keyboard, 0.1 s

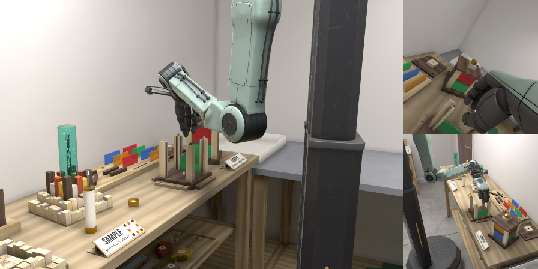R -46 316 1512, 6 99 16, 42 -17 89, 16, tips 19 39 148, 31 74 150, 8 74 149, -13 48 79. Base. Camera 467, 0 21 98, 100 -1 0

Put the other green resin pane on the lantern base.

> a6 r16 w5 q4 x1
